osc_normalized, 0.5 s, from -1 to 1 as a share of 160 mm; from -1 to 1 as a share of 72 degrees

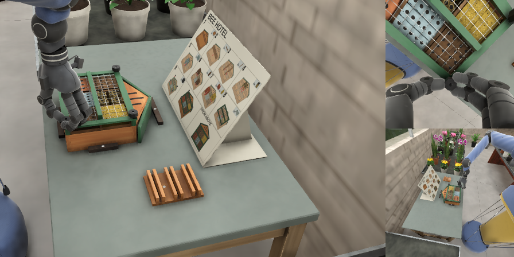R 430 -497 92, 2 -4 -100, 51 -86 4, 11, tips 0 -19 159, 15 15 160, -15 13 160. Base. Camera 282 -1409 754, 40 69 -60, 89 -45 7

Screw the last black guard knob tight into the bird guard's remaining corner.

[-0.007, 0.003, -0.019, -0.009, -0.001, 0.000, 1.00, 0.000, 0.027, -0.016, 0.000, -0.020, -0.011, 0.000, -0.017, -0.010, 0.000, 0.000, 0.000]
